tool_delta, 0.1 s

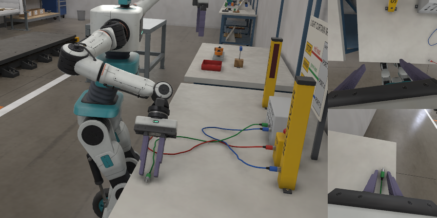R -18 551 965, -11 76 -64, -99 -1 16, 32. L 187 245 1807, 0 100 0, 0 0 -100, 128. Base. Camera 573, 2 34 94, 100 -5 0

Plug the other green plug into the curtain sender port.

R498500503500500500500 L500500501
